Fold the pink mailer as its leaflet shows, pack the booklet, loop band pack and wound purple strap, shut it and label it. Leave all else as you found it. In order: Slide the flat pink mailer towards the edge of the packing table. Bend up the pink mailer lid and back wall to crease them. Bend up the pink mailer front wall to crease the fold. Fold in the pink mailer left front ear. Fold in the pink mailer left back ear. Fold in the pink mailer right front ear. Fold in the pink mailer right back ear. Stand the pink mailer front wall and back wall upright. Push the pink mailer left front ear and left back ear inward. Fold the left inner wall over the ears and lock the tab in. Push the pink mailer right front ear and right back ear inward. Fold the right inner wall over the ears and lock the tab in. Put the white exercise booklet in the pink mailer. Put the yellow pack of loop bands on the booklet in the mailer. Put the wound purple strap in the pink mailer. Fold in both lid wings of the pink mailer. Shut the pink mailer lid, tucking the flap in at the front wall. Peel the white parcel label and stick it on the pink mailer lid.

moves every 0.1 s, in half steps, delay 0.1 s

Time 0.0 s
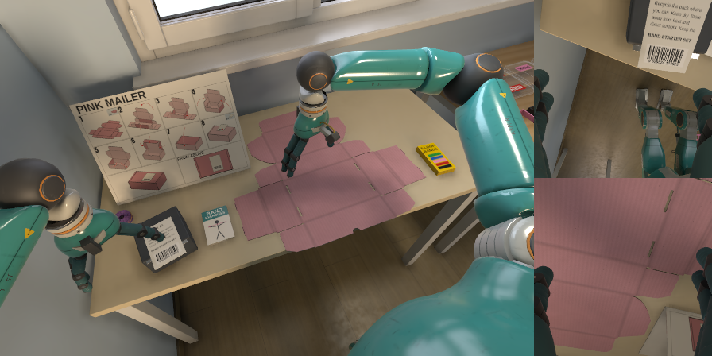C552 R519629371501600500420501440126t500425646i512574647m488574647e594578369 L424620301500600499580500560126t500575645i512426647m488426647e422573227

hold
R500494500 L500494500
R500482500e500500502 L500482500e495506503
R500466500e498494502 L500468500e493502505
R500456500502500500500e498482500 L500456498e495490505
R500448500e496474497 L500446498e499480506
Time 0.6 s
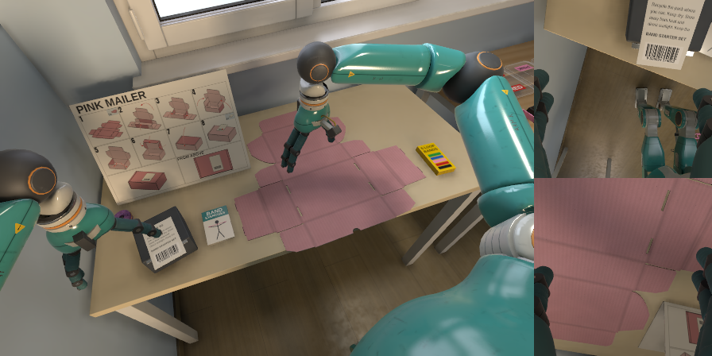C552 R519623371500600500420501440126t500425646i512574647m488574647e594577369 L424615301500600499580500560126t500575645i512426647m488426647e421573228

R502446500e496470497 L500446500e501476506
R500450500e497468495 L500450500502500502500e501474506
R500458500e497468495 L500458500e501474504
R500460500e499470496 L500460500500500500500e501476504
R500460500e499468496 L500460500e503470507
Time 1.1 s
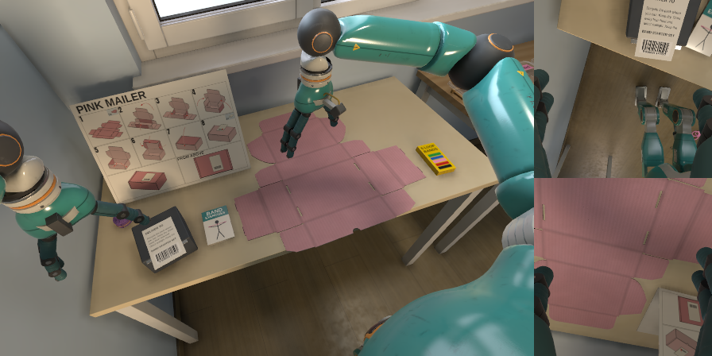C552 R519610371500600501420501440126t500425646i512574647m488574647e593569369 L424601300499600500580501559126t500575645i512426647m488426647e421566229

R500460500e499468496 L500460500e503470505
R500460500e499468496 L500462500e503472505
R500464500e499468496 L500464500e503472505
R500476500e499472496 L500476500498500500500e503474505
R500494502498500500500e498492498 L498494502e501494504
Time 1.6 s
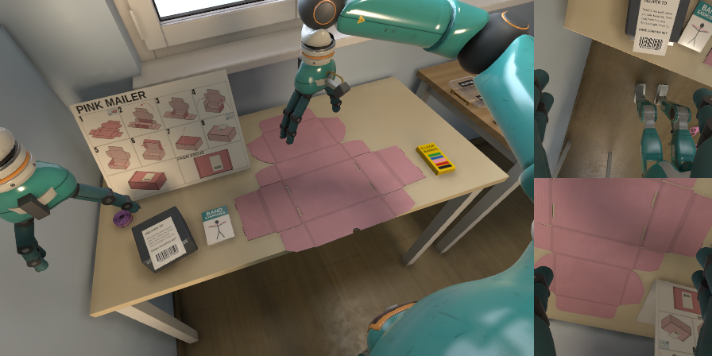C552 R519599371500600501420501440126t500425646i512574647m488574647e592560367 L424590301500600500580500559126t500575645i512426647m488426647e422559230

L500504502e500506502
Le500506502
L500496500500500500500
R500496498
hold
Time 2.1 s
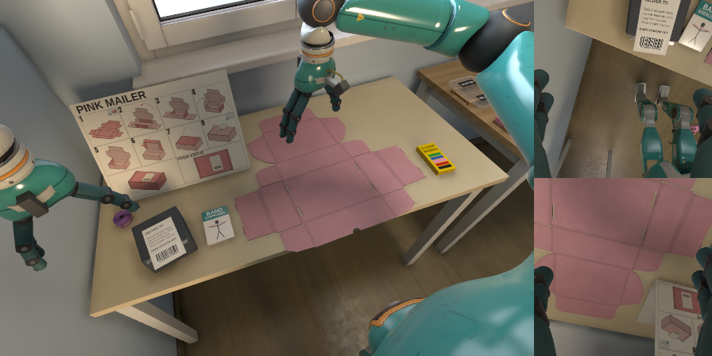C552 R519599371501600500420500440126t500425646i512574647m488574647e592559367 L424591301500600499580501560126t500575645i512426647m488426647e422558231

B498498494
B494494480
B489489463
B484484448
B480481438
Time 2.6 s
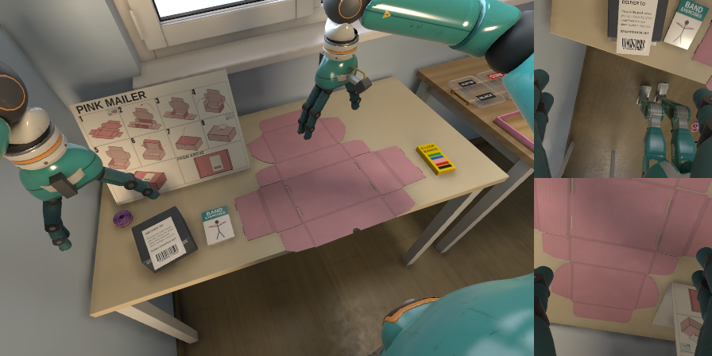C552 R534599373501600500415501447126t500425646i512574647m488574647e603559365 L433591310500600499585500553126t500575645i512426647m488426647e425558239

B479480434
B480481436
B482483443
B486487456
B491492472
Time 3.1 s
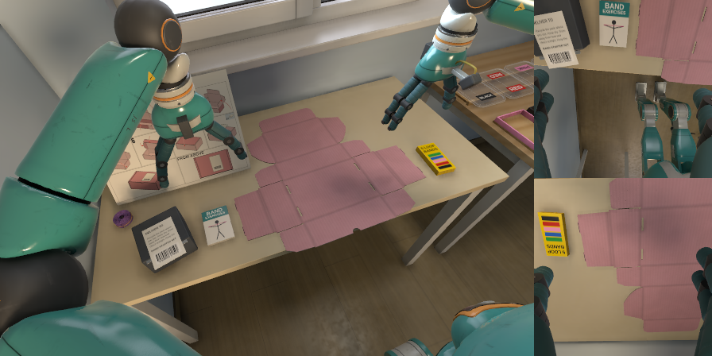C552 R581599372500600500406500467126t500425646i512574647m488574647e646559348 L469590334500600499595501532126t500575645i512426647m488426647e444558267

hold
hold
hold
hold
hold
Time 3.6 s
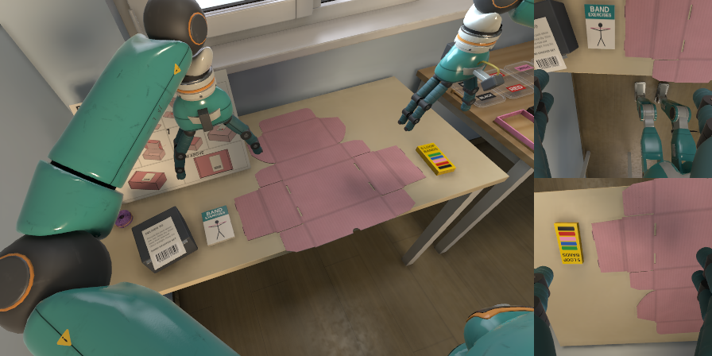C552 R586599371501600500405500470126t500425646i512574647m488574647e654559343 L473591337500600499596500529126t500575645i512426647m488426647e449558272

hold
hold
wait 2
L504502499500500498500
L508504500499500494500
L513508498500498490500
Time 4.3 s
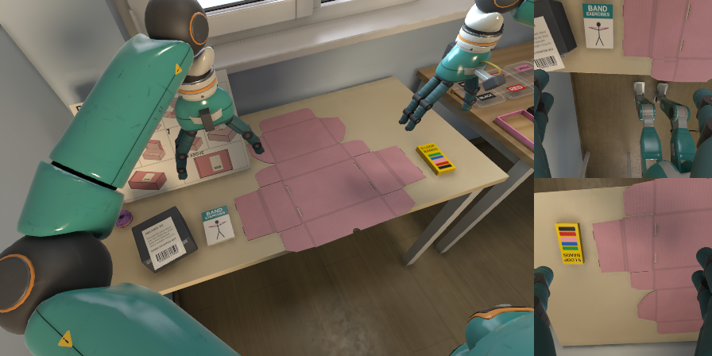C552 R587599371500600500405500470126t500425646i512574647m488574647e654559343 L474591336501600499596499529126t500575645i512426647m488426647e449558272

L519510498501498486500e495500493
L525512495500498482500e493500486
L530510494498496477500e493502486
L536512493499494473500e492506488
L540510492498492469500e489506482
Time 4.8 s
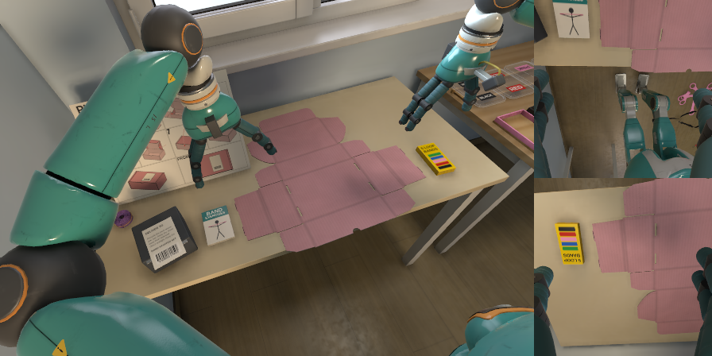C552 R587599371500600500405500470126t500425646i512574647m488574647e654559343 L481594335517598499593484532126t500575645i512426647m488426647e448559269

L545508491497490465500e488506477
L549504489496488460500e488506477
L551498490494484458500e487506473
L553492492493480454500e489504475
L554482494491478451500e489506475
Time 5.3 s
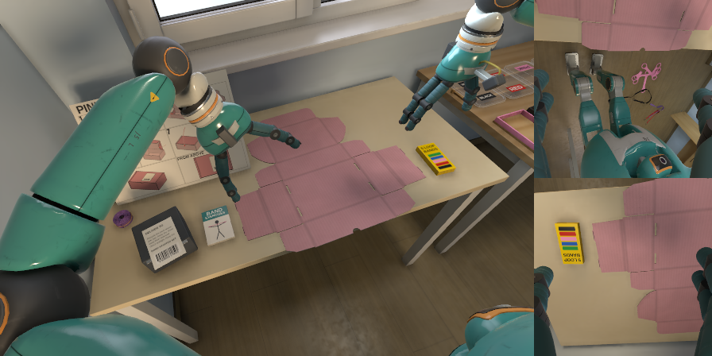C552 R587599371500600500405500470126t500425646i512574647m488574647e654559343 L495594333551586499577455544126t500575645i512426647m488426647e445561264

L553474498490474449500e489506475
L550468504487470444500e489508473
L550456514485466440500e489508473
L548448526484464438500e492510480
L544446537480460435500e493518484
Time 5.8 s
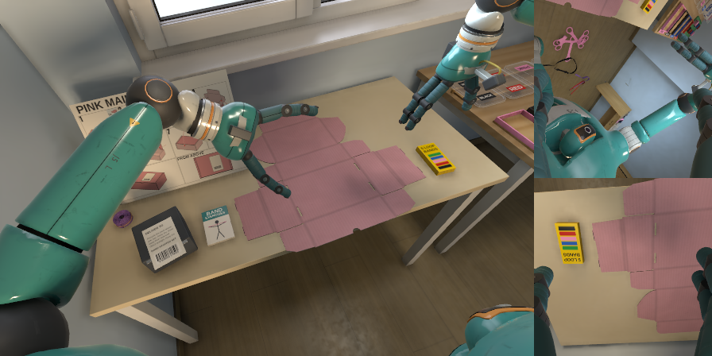C552 R587599371500600500405500470126t500425646i512574647m488574647e654559343 L510585334585551511532433567126t500575645i512426647m488426647e442562257

L535440550479456433500e494516487
L521448557476454434500e496518491
L506460564470452437500e497522495
L488480569461450439500e497526495
L474496568456448442500e496526491
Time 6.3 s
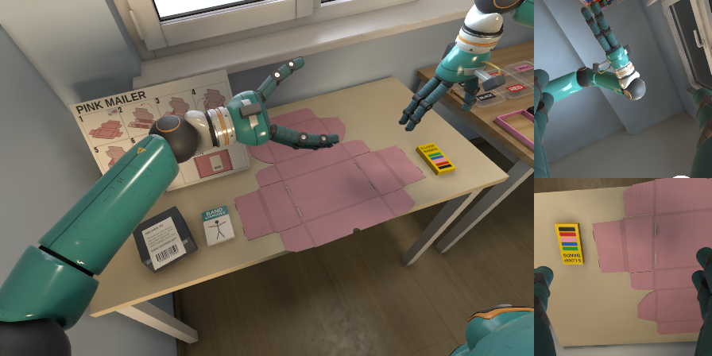C552 R587599371501600500405500470126t500425646i512574647m488574647e654559343 L516571350590504544463455581126t500575645i512426647m488426647e440567254

L460520566452448446500e497524493
L451546560445448450500e496522489
L451562551443450458500e498518491
L453580540442454466500
L458584528442458472500
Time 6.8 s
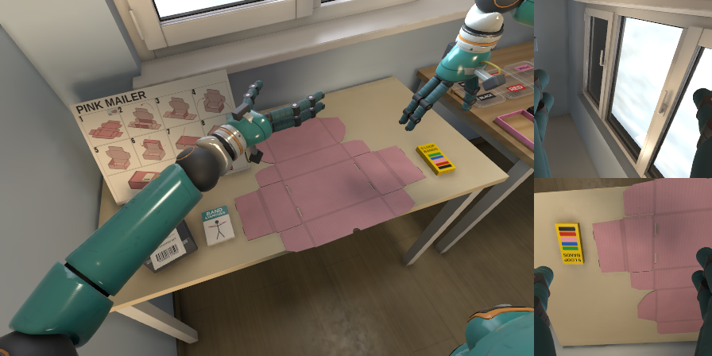C552 R587599371500600500405500470126t500425646i512574647m488574647e654559343 L504581367559502581420518558126t500575645i512426647m488426647e440573252

L464590515443462480500e501516504
L471588502445466487500
L478584489446472493500e502506509
L480574480447476498500e502500509
L483568472449480502500e501498506
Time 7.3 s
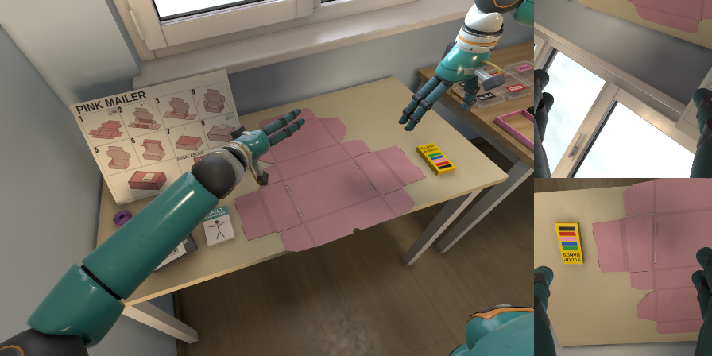C552 R587599371501600500405500470126t500425646i512574647m488574647e654559343 L495605368534540585413548512126t500575645i512426647m488426647e440576253

L484556466452484505500e502494509
L485546462454488505500e505492515
L488536459456492508500e504492513
L491528455460494508500e504492513
L492518456464496507500e502490509
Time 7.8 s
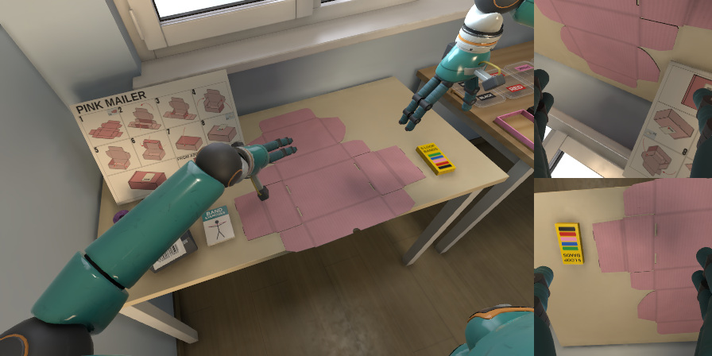C552 R587599371501600500405500470126t500425646i512574647m488574647e654559343 L491619357521574564411542482126t500575645i512426647m488426647e441575255

L493516454464500507500e502490509
L496508456468502506500e504490511
L498510457471502504500
L500504461475502505500
L499502465477504504500
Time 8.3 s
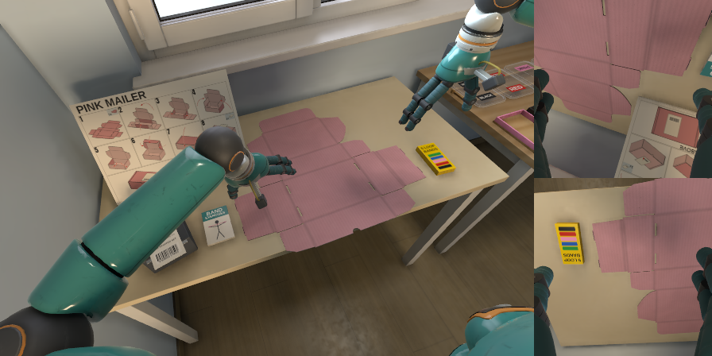C552 R587599371501600500405500470126t500425646i512574647m488574647e654559343 L490623345517590539409529471126t500575645i512426647m488426647e441572257

L500500469481504502500
L501500474483504503500
L500498480487502502500
L500498488492502500500
hold
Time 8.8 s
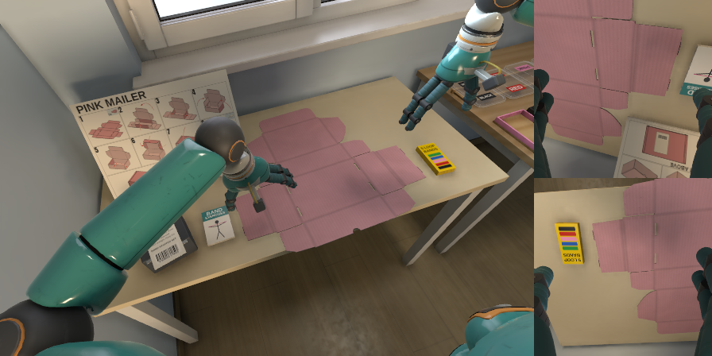C552 R587599371500600500405500470126t500425646i512574647m488574647e654559343 L490623337516596525407523470126t500575645i512426647m488426647e442571259

L500500498
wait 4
R496504497498498502500
R491506492495492505500
R484510487492488509500
R479512484489486512500e502506500
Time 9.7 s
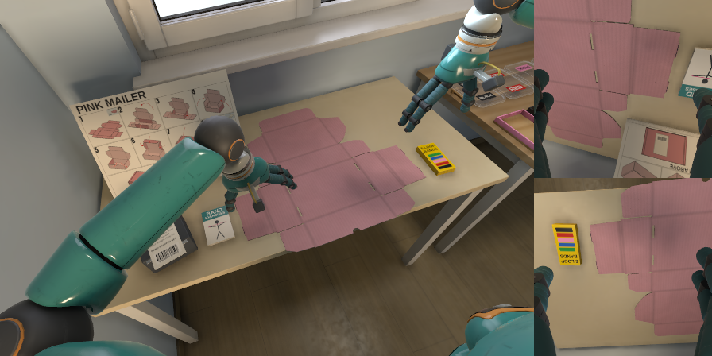C552 R586600370499600498405498468126t500425646i512574647m488574647e654560343 L490623337516596524407522470126t500575645i512426647m488426647e442570259

R474514478487482516500e502506500
R470516476484478519500e502506500
R465516471481474523500e502510500
R460516466480472529500e504516501
R454512462479472533500e506516499
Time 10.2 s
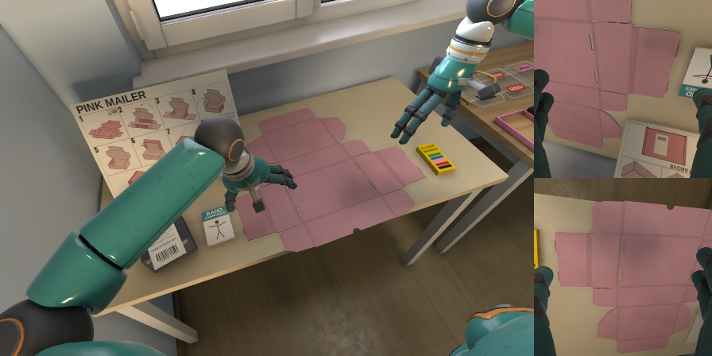C552 R578604363485597483415479453126t500425646i512574647m488574647e655562343 L490623337516596524407522470126t500575645i512426647m488426647e442570259

R451508462478474538500e504518501
R447500461479474545500e504518501
R444498462480476549500e504522501
R441488468481480553500e506524499
R440482474482486558500e506524499
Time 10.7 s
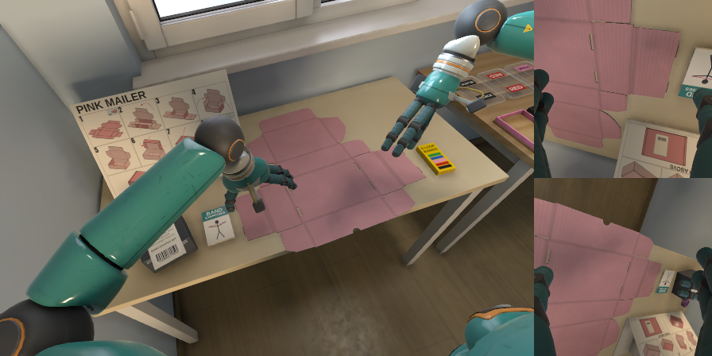C552 R564605352458581459443441442126t500425646i512574647m488574647e656567344 L490623337516596524407522470126t500575645i512426647m488426647e442571259

R442478484486492560500e506526499
R444470497488498561500e507526497
R447468512490508561500e504528499
R451470529494518560500e511530496
R458474549497526558500e509534496
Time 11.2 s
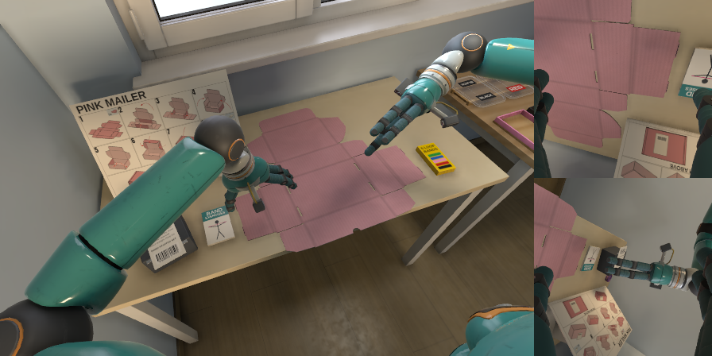C552 R547597349426542448488415449126t500425646i512574647m488574647e657573343 L490623337516596524407522470126t500575645i512426647m488426647e442570259

R462478566500536553500e509530496
R470484582499544545500e507528495
R477492593499548536500e503528496
R482494598497550528500e498522498
R486504599492550519500e492524500
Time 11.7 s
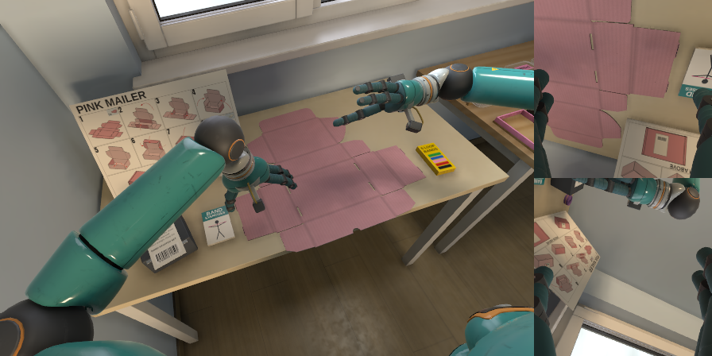C552 R537591369402502478510414450126t500425646i512574647m488574647e658581343 L490623337516596524407522470126t500575645i512426647m488426647e442570259

R490508600489550512500e490522500
R495518597487548506500e485520501
R500532592484546499500e483518503
R504548582483542493500e483518503
R506564571480536486500e481522502
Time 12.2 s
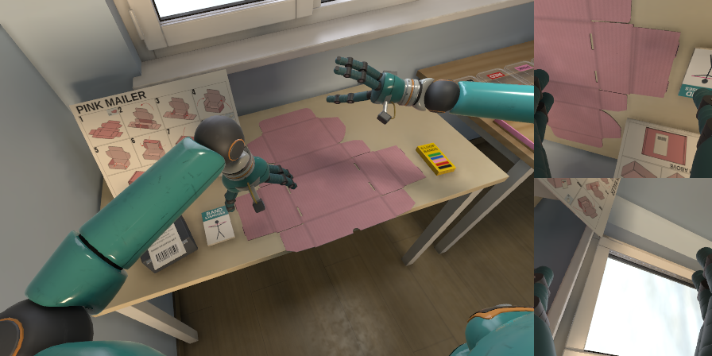C552 R535595396403494523495410457126t500425646i512574647m488574647e655586343 L490623337516596524407522470126t500575645i512426647m488426647e442570259

R507574558477530481500e484520501
R508582542474524476500e484518499
R507590528473518472500e484516499
R509592516474514468500
R511606504472506456500e477508504
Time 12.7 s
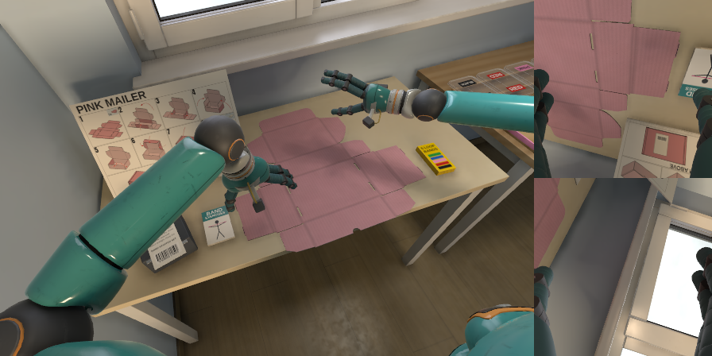C552 R537615411413518546470407480126t500425646i512574647m488574647e650590343 L490622337516596524407522470126t500575645i512426647m488426647e442570259

R515586497479496451500e476494506
R521554496489490451500e480482508
R527536495496486450500e482478509
R533524496497484453500e484474509
R535512497497482455500e485474505
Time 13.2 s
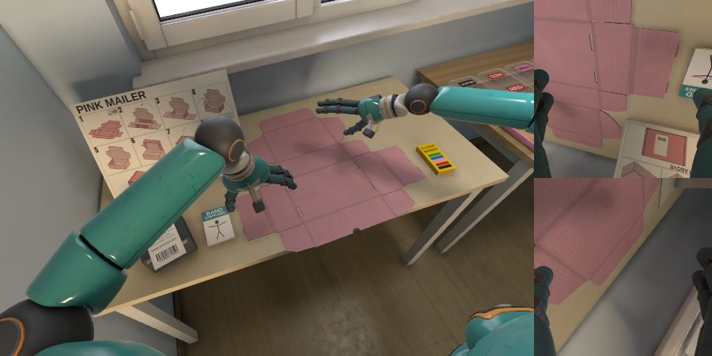C552 R543636410429559538433426491126t500425646i512574647m488574647e645589345 L490623337516596524407522470126t500575645i512426647m488426647e442571259

R540508494496482458500e484474507
R538500491495482462500
R539500489494482466500
R533496488494482470500
R531494486493482472500
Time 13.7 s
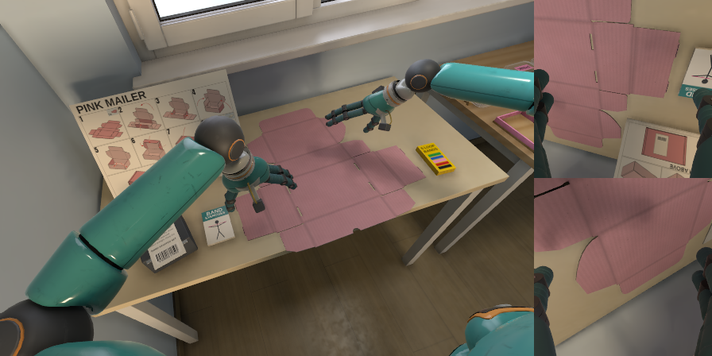C552 R554638408450583525413454479126t500425646i512574647m488574647e641582347 L490623337516596524407522470126t500575645i512426647m488426647e442570259

R531490486494484476500
R527490485494486480500
R525490487493488482500
R520490490493488484500
R516492491494490487500
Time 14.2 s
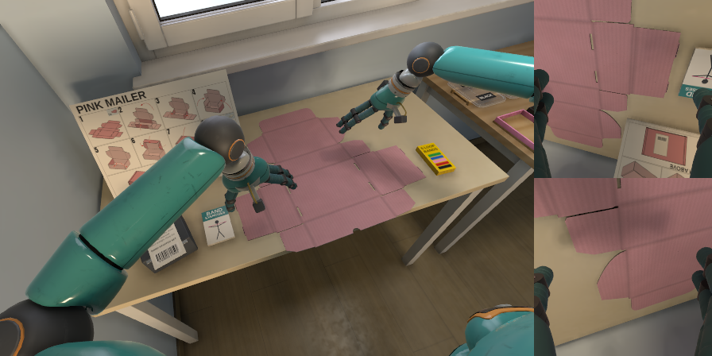C552 R562636404466593514409472468126t500425646i512574647m488574647e639577347 L490623337516596524407522470126t500575645i512426647m488426647e442570259

R512492492496492491500
R509494494497494493500
R507496497
hold
hold
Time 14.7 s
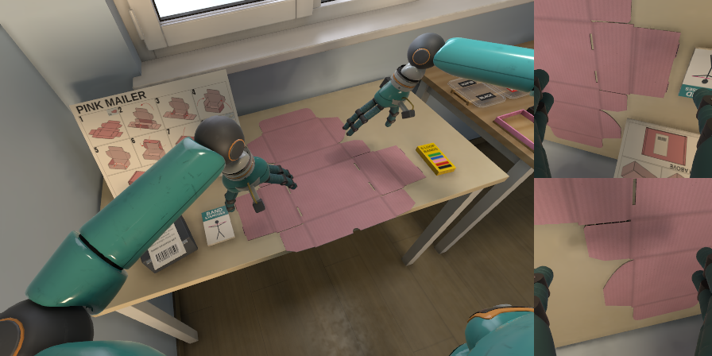C552 R565634402473596508410478463126t500425646i512574647m488574647e638574347 L490623337516596524407522470126t500575645i512426647m488426647e442570259

R500510500t500502500i500499500m500499500 L500514520t500498500i500502500m500502500
R500520500t500510500i500490500m500490500 L500526539t500490500i500510500m500510500
R500526500t500512500i500488500m500488500 L502532549t500488500i500512500m500512500
R500524500t500511500i500489500m500489500 L502530549t500489500i500511500m500511500
R500524500t500508499i500490499m500490499 L501532547t500492500i500511500m500511500
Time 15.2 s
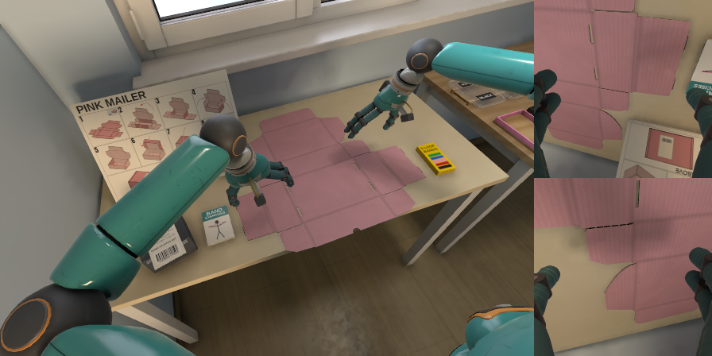C552 R566638402473596508410478463114t500434646i512565647m488565647e638576347 L490627343516596523407523470114t500566646i512435647m488435647e444574264

R500524500t500506500i500489500m500489500 L501532545t500494500i500511500m500511500
R498524500t500505500i500496500m500496500 L501530547t500495500i500504500m500504500
R498524500t500506500i500495500m500495500 L503530547t500494500i500504500m500504500
R500522500500500498500t500502500i500498500m500498500 L503532547500500502500t500499500i500500499m500500499
R502522500t500511501i500487500m500487500 L501532547t500495501i500509500m500509500
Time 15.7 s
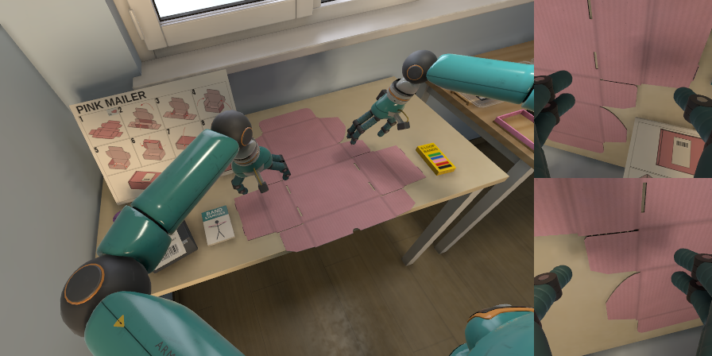C552 R565644402473596508410478463092t500444646i512554647m488554647e637580347 L491636356516596523407523471093t500556646i512446647m488446647e450580275

R500520500t500502500i500498500m500498500 L501530547t500500499i500502500m500502500
R500520500t500504500i500497500m500497500 L501530547t500496499i500503500m500503500
R500516500t500498499i500504500m500504500 L501530545t500482499i500512500m500512500
R500514500 L502532541t500498500i500498500m500498500
R500514500 L501532535t500503500i500496500m500496500
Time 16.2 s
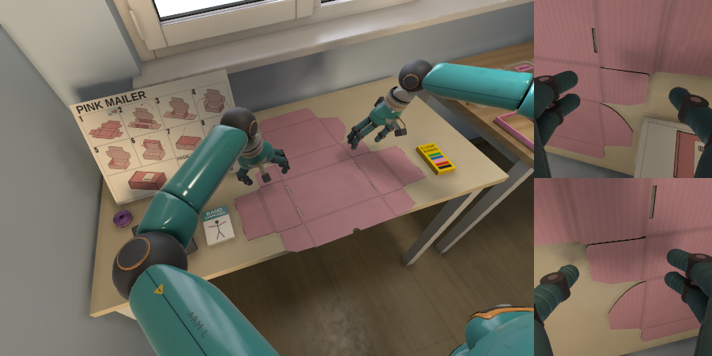C552 R566650402474596508410479463081t500450646i512548647m488548647e636582347 L491644369515596523407522471078t500549646i512454647m488454647e458586285

R500514500 L501530527
R500514500 L499530516
R500512500 L498530508
R500508500 L500520502
hold
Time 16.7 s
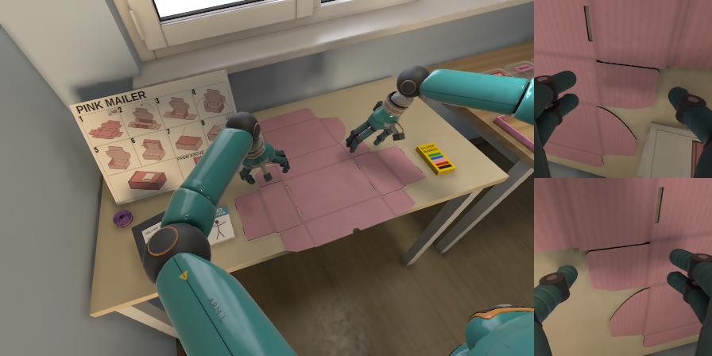C552 R566653402474596508410478463084t500448645i512550647m488550647e636585347 L491653375515596523407522471084t500551646i512450647m488450647e464590289

hold
hold
L500502500
R498508500 L500508500
R498514500498500502500 L500514502
R498516500 L502514502
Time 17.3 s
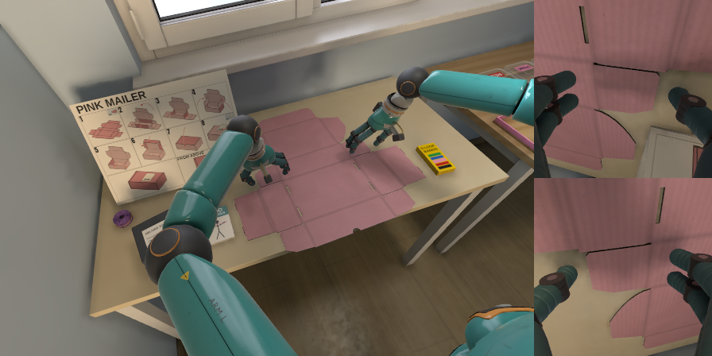C552 R565654402474596509410478463084t500448645i512550647m488550647e635585347 L491654375515596523407522471085t500551646i512450647m488450647e464591289

R498512502 L502512502
R500508500 L500508500
R500504500 L500506500
R500504500
hold
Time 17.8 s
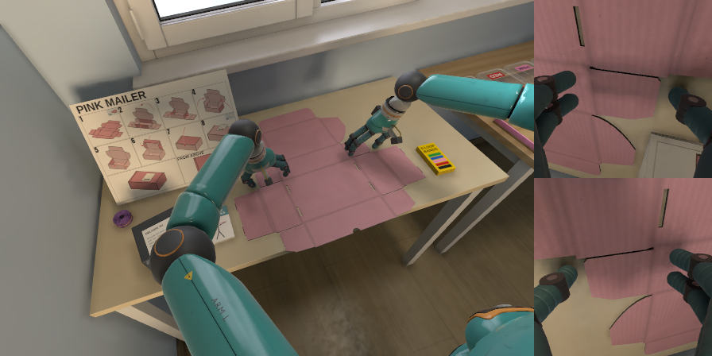C552 R565656402473596508410478463084t500448645i512550647m488550647e634587346 L491657376515596524407522471085t500552646i512450647m488450647e465592290

L500502500500500498500
hold
R500504498 L500502498
R502504492 L505504493
R504506482 L509508485
R508506469502502500500 L513508474
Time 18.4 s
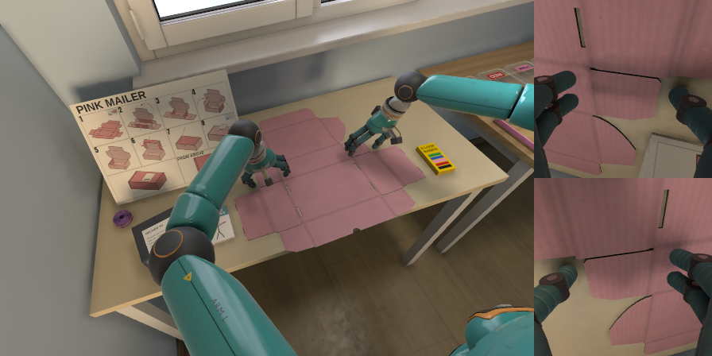C552 R565657401473596508410478463084t500448645i512550647m488550647e635587346 L492657375515596524407522471085t500552646i512450647m488450647e464592289

R514506460 L515508464
R517506454 L516508458
R518506453498502502500 L517508456498502498500
R518506451 L515508456
R518506451498502502500 L515508456
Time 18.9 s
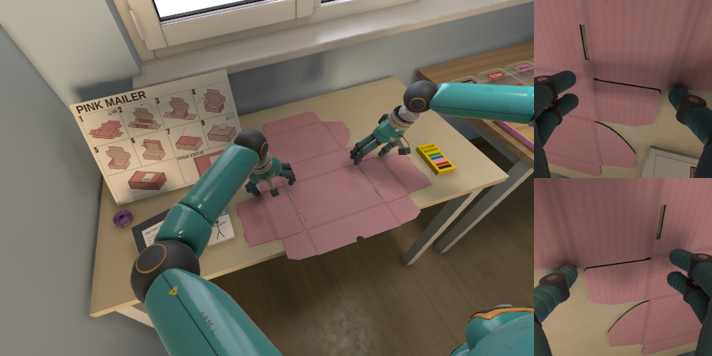C552 R568657392473596510409478464084t500449645i512550647m488550647e645586345 L495657366515596524406521472085t500551645i512450647m488450647e459593283

R518506451e536490493 L517508454499502496500
R518506451496504499500 L517508454
R518506451 L517508456
R517506454498502502500 L516508460498500498500
R511506467498502502500t500499501 L512508470t500501500
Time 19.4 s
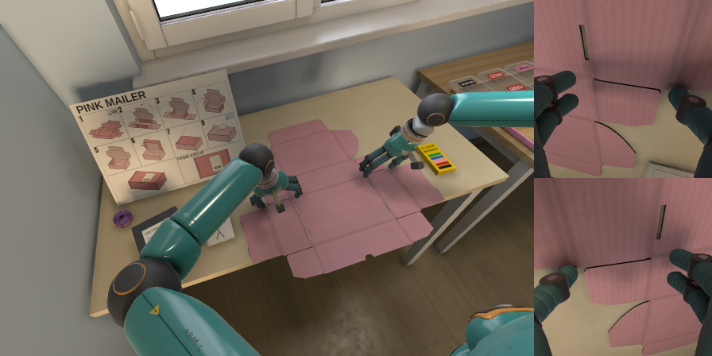C552 R573657379474596510409479465084t500449645i512550647m488550647e655583343 L499657355515596524406522474084t500551645i512450647m488450647e454593277

R506506481 L508508481
R504506489
hold
Rt500499500
hold
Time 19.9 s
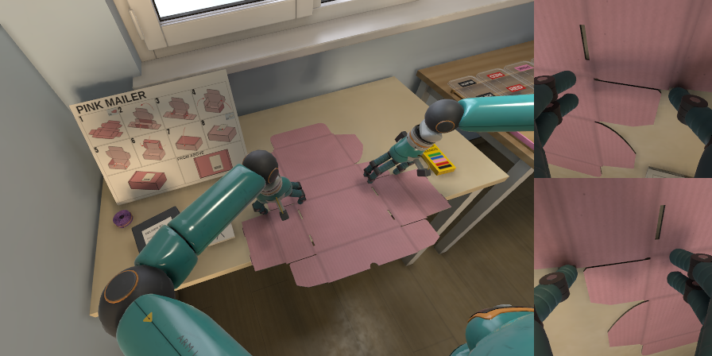C552 R574657375474596510408479466084t500448646i512550647m488550647e658583342 L501657351515596523406521474085t500552645i512450647m488450647e452592275

R502504500497502504500 L500504498498502498500
R505484517495504513500 L502488500500508498500
R507464534493506525500t500504500i500497500m500497500 L503470505500518500500
R510452551490508539500t500505500 L511462504499534506500e505474517
R513456560486510550500t500518499i500488500m500488500 L523472496498546510500e510476522
